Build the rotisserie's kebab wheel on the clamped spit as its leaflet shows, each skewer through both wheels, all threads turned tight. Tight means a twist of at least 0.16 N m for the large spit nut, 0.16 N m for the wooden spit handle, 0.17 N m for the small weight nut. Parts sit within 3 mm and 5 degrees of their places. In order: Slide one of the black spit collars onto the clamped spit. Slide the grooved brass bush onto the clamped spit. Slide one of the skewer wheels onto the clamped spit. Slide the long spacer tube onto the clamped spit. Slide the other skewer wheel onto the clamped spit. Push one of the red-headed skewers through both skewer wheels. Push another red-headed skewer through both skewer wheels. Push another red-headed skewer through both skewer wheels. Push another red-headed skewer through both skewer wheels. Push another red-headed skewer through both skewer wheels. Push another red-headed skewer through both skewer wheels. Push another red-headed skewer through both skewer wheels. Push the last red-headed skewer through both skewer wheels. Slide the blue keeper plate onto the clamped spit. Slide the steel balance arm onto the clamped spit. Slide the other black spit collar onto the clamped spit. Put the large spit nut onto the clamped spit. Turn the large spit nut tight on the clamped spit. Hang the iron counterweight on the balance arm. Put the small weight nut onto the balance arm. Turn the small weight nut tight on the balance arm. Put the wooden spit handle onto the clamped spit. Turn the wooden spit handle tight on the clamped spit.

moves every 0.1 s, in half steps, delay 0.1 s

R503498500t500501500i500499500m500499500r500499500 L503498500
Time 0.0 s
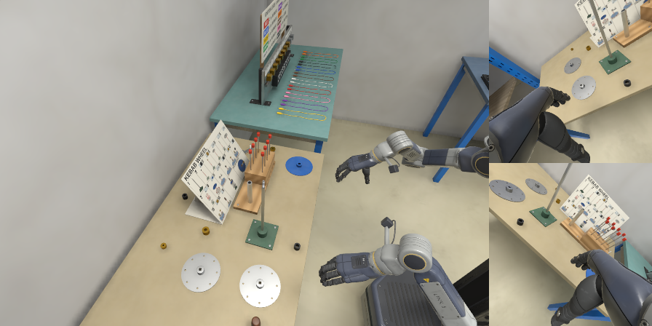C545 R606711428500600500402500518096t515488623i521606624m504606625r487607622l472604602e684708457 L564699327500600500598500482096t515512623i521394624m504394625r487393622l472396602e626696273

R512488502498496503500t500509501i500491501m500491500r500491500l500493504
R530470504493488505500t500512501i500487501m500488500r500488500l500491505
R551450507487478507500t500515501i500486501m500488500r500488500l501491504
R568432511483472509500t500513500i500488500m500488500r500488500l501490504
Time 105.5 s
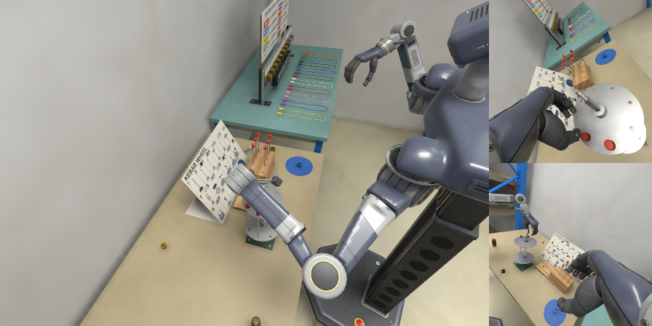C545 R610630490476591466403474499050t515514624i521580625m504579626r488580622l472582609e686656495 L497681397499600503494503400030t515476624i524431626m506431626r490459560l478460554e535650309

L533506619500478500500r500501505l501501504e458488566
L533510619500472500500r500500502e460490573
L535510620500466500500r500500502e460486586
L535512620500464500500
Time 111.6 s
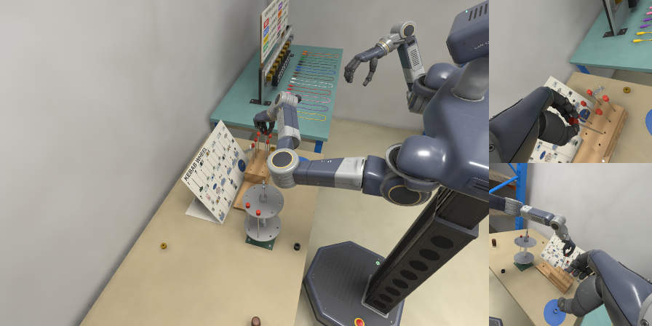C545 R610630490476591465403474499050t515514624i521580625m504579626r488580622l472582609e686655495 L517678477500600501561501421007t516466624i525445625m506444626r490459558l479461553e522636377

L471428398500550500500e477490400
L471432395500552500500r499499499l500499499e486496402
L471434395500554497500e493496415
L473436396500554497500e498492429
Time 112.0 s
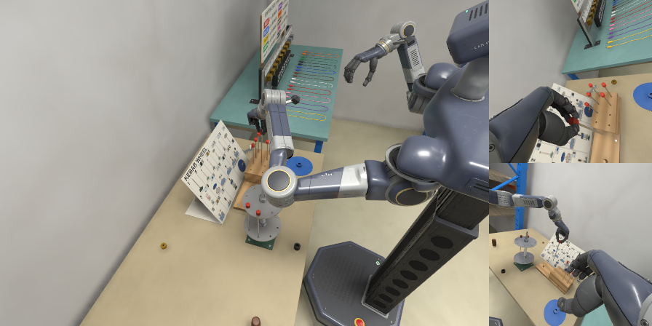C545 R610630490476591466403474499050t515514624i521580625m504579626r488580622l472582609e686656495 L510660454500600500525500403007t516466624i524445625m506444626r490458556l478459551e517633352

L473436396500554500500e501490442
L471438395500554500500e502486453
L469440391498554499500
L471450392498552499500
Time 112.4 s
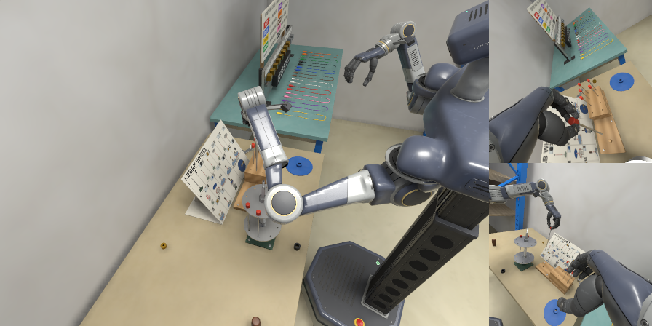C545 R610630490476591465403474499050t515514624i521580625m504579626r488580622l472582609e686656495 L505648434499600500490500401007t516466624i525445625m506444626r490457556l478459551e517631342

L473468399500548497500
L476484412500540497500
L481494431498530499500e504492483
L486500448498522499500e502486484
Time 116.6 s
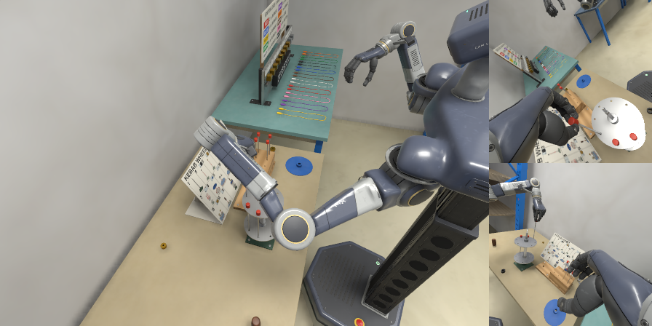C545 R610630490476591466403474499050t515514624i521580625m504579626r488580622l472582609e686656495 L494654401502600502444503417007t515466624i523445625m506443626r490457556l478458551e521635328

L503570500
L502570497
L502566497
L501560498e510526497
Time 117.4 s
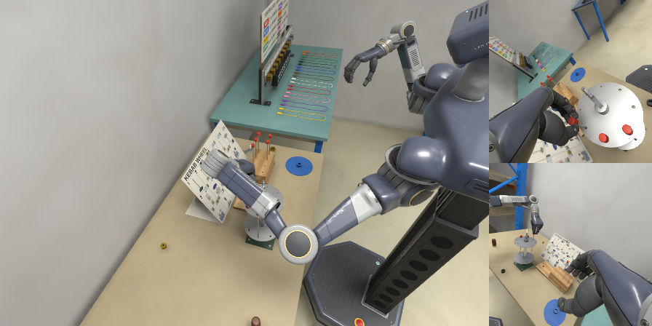C545 R610630490476591466403474499050t515514624i521580625m504579626r488580622l472582609e686656495 L494680401502600502443503418007t515466624i523445625m506443626r490457556l478458551e525648326

hold
hold
L503502500
L501508498
L502512497
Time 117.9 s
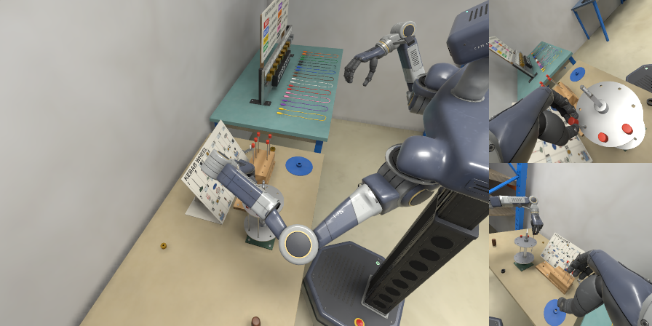C545 R610630490476591466403474499050t515514624i521580625m504579626r488580622l472582609e686656495 L494681401502600502444503418007t515466624i523445625m506443626r490457556l478458551e526649326

L501510498
L501510498
L501510498
L501510498
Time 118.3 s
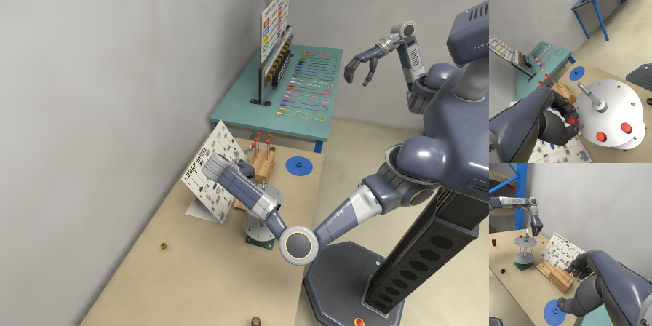C545 R610630490476591466403474499050t515514624i521580625m504579626r488580622l472582609e686656495 L494683401502600502444503418007t515466624i523445625m506443626r490457556l478458551e526650326

L501510498
L504510498
L504510498
L501510498
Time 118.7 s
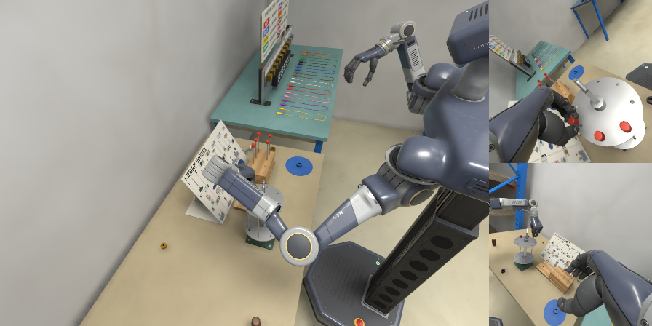C545 R610630490476591466403474499050t515514624i521580625m504579626r488580622l472582609e686656495 L494686401502600502444503418007t515466624i523445625m506443626r490457556l478458551e527651326

L501510498
L501510498
L501508498
L501508498
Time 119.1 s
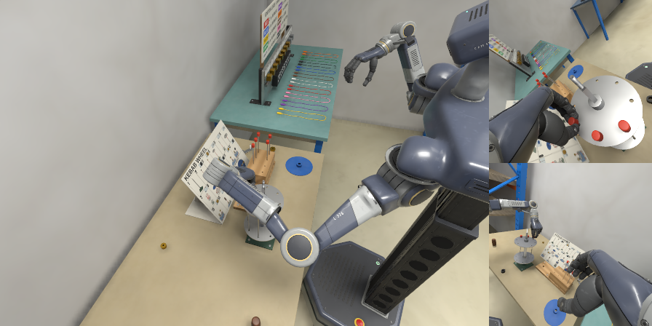C545 R610630490476591466403474499050t515514624i521580625m504579626r488580622l472582609e686656495 L494688401502600502444503418007t515466624i523445625m506443626r490457556l478458551e527653327

L501510498
L501510498
L503510500
L503506500
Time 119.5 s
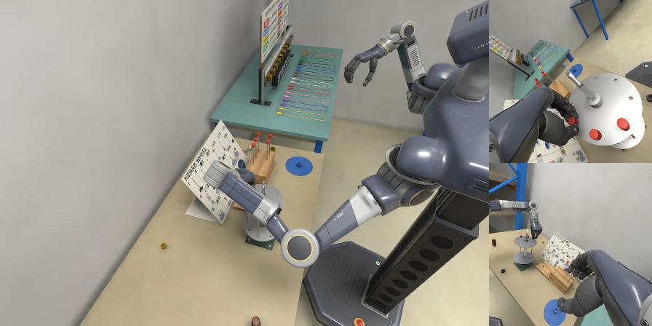C545 R610630490476591466403474499050t515514624i521580625m504579626r488580622l472582609e686656495 L494690401502600502444503418007t515466624i523445625m506443626r490457556l478458551e528654327

hold
hold
Lt500491498i499506498m500505498
Lt500498500i500501500m500501500
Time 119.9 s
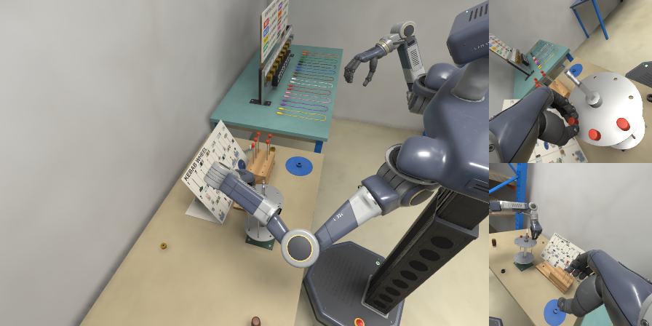C545 R610630490476591466403474499050t515514624i521580625m504579626r488580622l472582609e686656495 L494691401502600502444503418007t515466624i523445625m506443626r490457556l478458551e528654327

L501496498t500501500i500499500m500499500
L501492498t500502500i500497500m500497500
L501474498t500503499i500496499m500496499e491482498
L502456504500498500500t500506500i500491500m500492500r500501501l500501501
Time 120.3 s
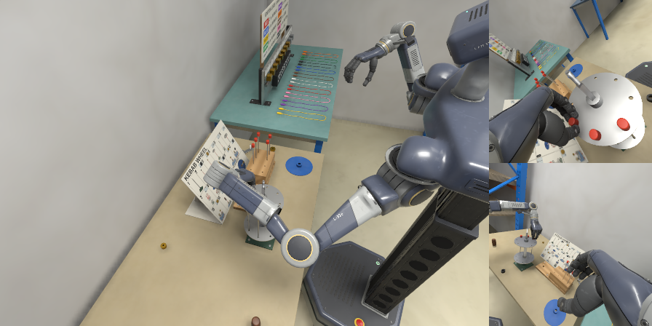C545 R610630490476591466403474499050t515514624i521580625m504579626r488580622l472582609e686656495 L494689401502600502444503418013t515469624i524442625m506440626r490457556l478458551e527653326

L505454532500484500500t500509500i500488500m500489500r500500503l500500503
L510462564500470500500t500506500r500501504l500501504
L513482590500460500500r500503505l501502506
L513502605500452500500r500502506e490502535
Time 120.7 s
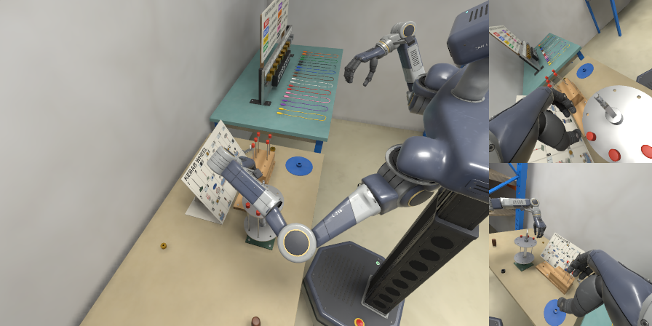C545 R610630490476591466403474499050t515514624i521580625m504579626r488580622l472582609e686656495 L495681411502600502457503410031t514476624i524431625m506430626r490458560l478459554e525651328

L515510612500448500500l501500502
L515510612499448502500m501500499r500500502l501500502
L517510611499448502500r500500502
L517512611500448500500e486488568
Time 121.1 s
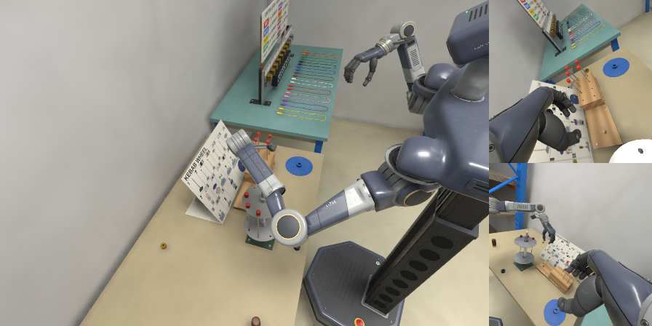C545 R610630490476591466403474499050t515514624i521580625m504579626r488580622l472582609e686656495 L499684438501600501499501400032t515477624i524430625m506430625r490460565l479460559e522650342

L515512612502448501500
L514510611500448503500
L514510611499448502500
L514510608499450502500
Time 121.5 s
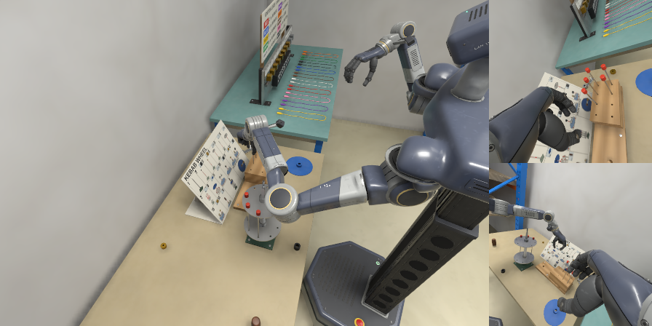C545 R610630490476591466403474499050t515514624i521580625m504579626r488580622l472582609e686656495 L501686460501600501533500406032t515477624i524430625m507430625r490460566l479460559e521647356

L514510595500456503500e517476603
L510508577500464503500
L506504553500472503500
L504502534500480503500
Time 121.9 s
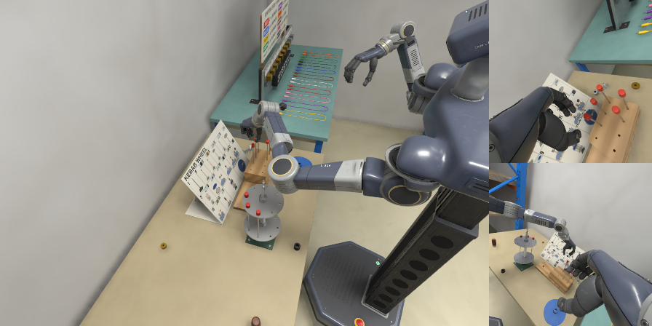C545 R610630490476591466403474499050t515514624i521580625m504579626r488580622l472582609e686656495 L504688480501600500560500420032t515477624i524430625m507430625r490460566l479460559e524643378

L502500514
hold
L500500497500500500500
hold
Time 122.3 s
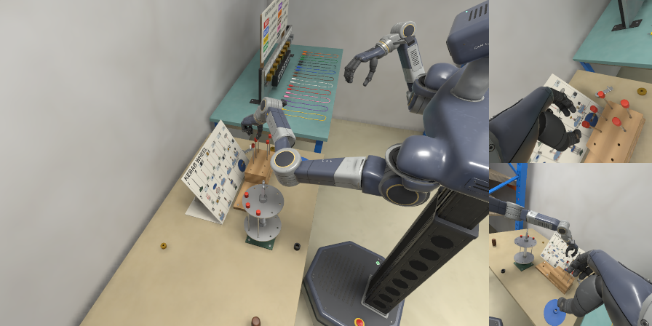C545 R610630490476591466403474499050t515514624i521580625m504579626r488580622l472582609e686656495 L504688484500600500565500424032t515477624i524430625m507430625r490460566l479460559e527642384

hold
L498520499m500499500
L497544500t501496500i500502500m500501500
L497556500t500499500i500501500
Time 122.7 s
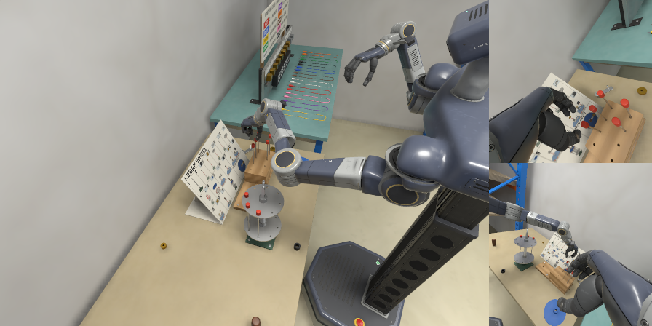C545 R610630490476591466403474499050t515514624i521580625m504579626r488580622l472582609e686656495 L504692484500600500565500424032t515476624i524430625m507429625r490460566l479460559e527642385

L497554500t501495500i500503500m500502500
L500544497t500501500i501500500e508514506
L501530496i500499500
L500514497i500499500
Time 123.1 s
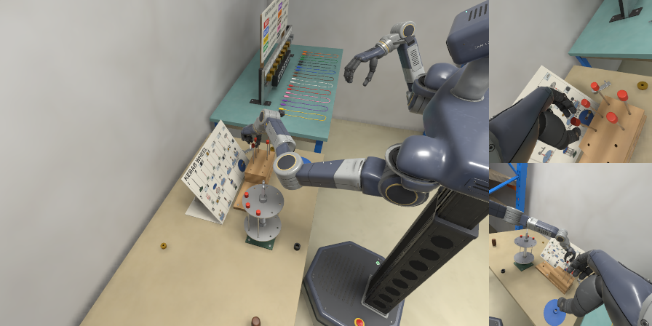C545 R610630490476591465403474499050t515514624i521580625m504579626r488580622l472582609e686655495 L504702485500600500565500424027t515474624i524432625m507431625r490460566l479460559e529647386

hold
hold
L502498497
Lt500497500i500504500m500503500
Lt500496500i500505500m500504500
